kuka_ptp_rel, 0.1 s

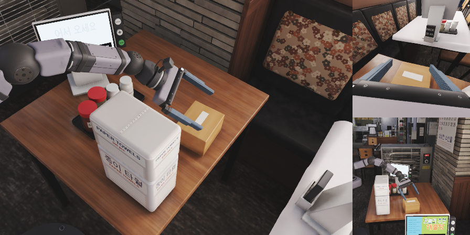R joints 62 58 62 104 -39 114, 242 -709 890, -27 -81 -52, -89 42 -19, 128. Torso joints 716. Camera -358 -509 1611, 62 -11 -78, -12 -99 5

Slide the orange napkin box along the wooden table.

PTP_REL {A1 0.77, A2 3.21, A3 -5.02, A4 2.11, A5 0.13, A6 -3.15}
